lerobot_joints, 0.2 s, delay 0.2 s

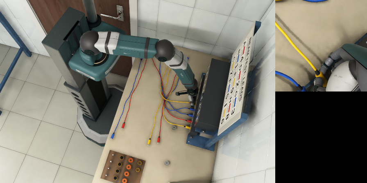R joints -18 79 76 7 -96, 620 147 851, 47 -47 -74, -16 78 -60, 2, tips 19 34 106, 20 57 107, 7 45 62. Torso joints 877. Base. Camera 575 -499 2420, -18 33 -93, 88 47 -1
{"j1.pos": -18.2, "j2.pos": 79.4, "j3.pos": 76.4, "j4.pos": 7.0, "j5.pos": -96.4, "grip.pos": 2, "thumb_x.pos": 19.4, "thumb_y.pos": 34.5, "thumb_z.pos": 105.6, "index_x.pos": 19.9, "index_y.pos": 57.2, "index_z.pos": 107.4, "middle_x.pos": 6.7, "middle_y.pos": 45.1, "middle_z.pos": 62.4, "t1.pos": 877.1, "forward.pos": 0.0, "left.pos": 0.0, "turn_left.pos": 0.0}

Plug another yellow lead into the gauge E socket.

{"j1.pos": -18.4, "j2.pos": 78.1, "j3.pos": 78.7, "j4.pos": 5.7, "j5.pos": -96.4, "grip.pos": 7, "thumb_x.pos": 19.6, "thumb_y.pos": 30.1, "thumb_z.pos": 107.0, "index_x.pos": 19.4, "index_y.pos": 61.4, "index_z.pos": 107.6, "middle_x.pos": 6.7, "middle_y.pos": 44.9, "middle_z.pos": 62.1, "t1.pos": 877.2, "forward.pos": 0.1, "left.pos": 0.0, "turn_left.pos": 0.0}
